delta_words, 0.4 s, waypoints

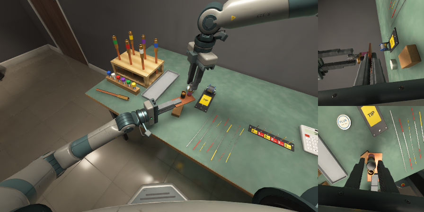R 152 394 440, -2 100 -1, 32 0 -95, 34. L 92 466 394, 90 1 45, -1 100 -1, 6. Camera 579, 0 78 62, 100 0 0

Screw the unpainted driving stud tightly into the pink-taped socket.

R near 1 tipaway 1 ccw 59 L up 2 tipaway 0 close 6
